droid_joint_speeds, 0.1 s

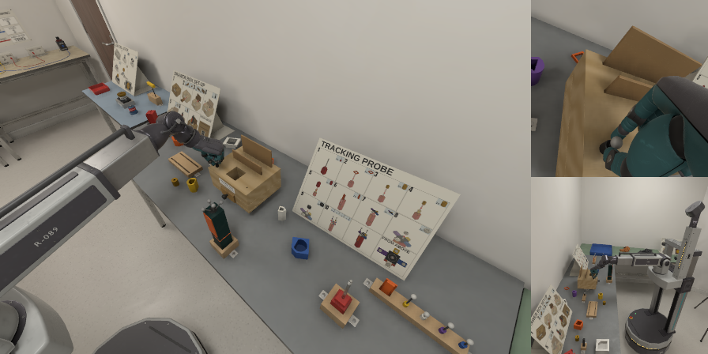R joints 4 93 131 -25 -68 50, 741 -111 167, -1 4 -100, 65 -76 -3, 0, tips 15 38 121, 16 60 122, 7 33 71, -8 29 65, -18 31 58. Torso joints 664. Base. Camera 202 -598 756, 63 33 -70, 41 -91 -6

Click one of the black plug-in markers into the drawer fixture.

[0.00, 0.00, 0.000, 0.00, 0.00, 0.00, 1.00, 0.000, -0.049, 0.004, -0.003, 0.039, 0.006, 0.000, 0.000, 0.030, 0.000, 0.000, 0.020, -0.005, -0.001, 0.013, 0.000, 0.000, 0.000, 0.00]
